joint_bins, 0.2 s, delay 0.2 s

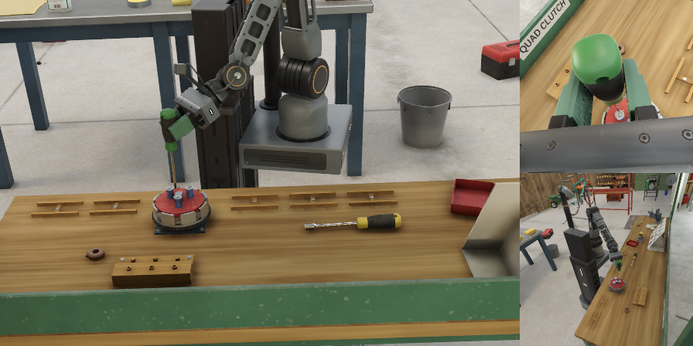R joints 112 2 133 -136 27 -33, -173 -416 1065, -61 -68 -40, -75 67 1, 33. Torso joints 474. Base. Camera 357 -1747 1740, -21 84 -49, 98 22 -4

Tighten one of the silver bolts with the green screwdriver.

129 130 129 118 129 136 1 128 128 128 128
